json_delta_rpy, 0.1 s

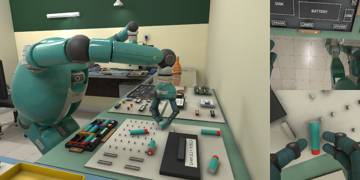R 655 -220 39, -1 0 -100, -93 36 1, 24, tips 0 -21 145, 12 20 146, -12 20 147. L 367 312 203, 0 0 -100, 0 -100 0, 126, tips 0 75 145, 12 -74 147, -12 -74 147. Base. Camera 750 -912 327, -28 93 -24, 96 29 -2

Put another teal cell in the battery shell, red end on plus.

{"right": {"position": {"x": 0.3, "y": -0.1, "z": -4.2}}}
